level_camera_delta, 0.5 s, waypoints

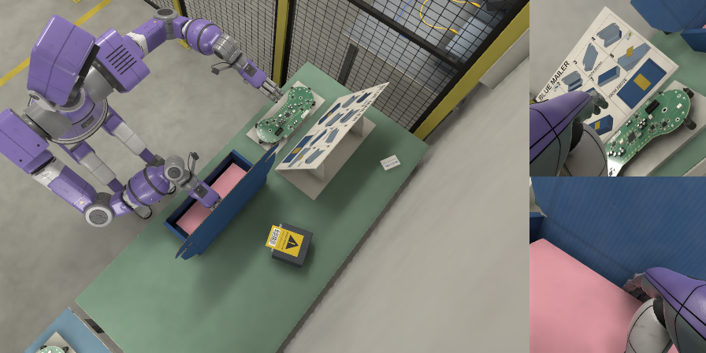R -151 1323 376, 19 98 -9, 75 -21 -63, 96, tips 15 -24 116, 21 118 117, 4 118 119, -13 118 116. L 13 1234 797, 34 94 2, -72 24 65, 96, tips 15 36 106, 21 -130 107, 4 -130 108, -13 -130 104. Base. Camera 1349, 2 94 34, 100 -2 0

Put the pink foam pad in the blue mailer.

R500500500t499497497i500502498m500504497r500502498 L500500500t500500500i500500500m500500500r500500500 B500500500
